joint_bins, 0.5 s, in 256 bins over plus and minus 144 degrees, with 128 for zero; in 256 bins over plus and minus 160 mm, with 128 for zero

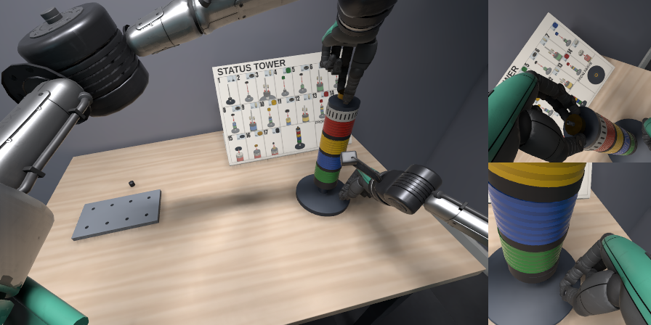R joints 67 32 -74 93 34 -55 79, 592 -5 791, 4 39 -92, 100 -7 1, 0, tips 13 42 123, 17 50 125, 6 45 63, -10 43 56, -22 42 51. L joints 112 24 -84 87 65 -91 70, 599 44 1060, 0 1 -100, -99 -17 -1, 23, tips 16 -26 124, 24 -64 126, 7 -65 125, -10 -40 66, -21 -39 59. Torso joints 203. Base. Head 25 33. Camera 154 37 1258, 66 35 -66, 41 -91 -7

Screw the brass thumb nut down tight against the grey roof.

128 128 128 128 128 128 128 0 128 128 128 128 128 128 128 128 128 128 128 128 128 128 128 121 132 137 120 151 141 67 10 129 112 122 127 138 125 127 136 125 128 128 124 128 127 124 128 128 128 128 128 128
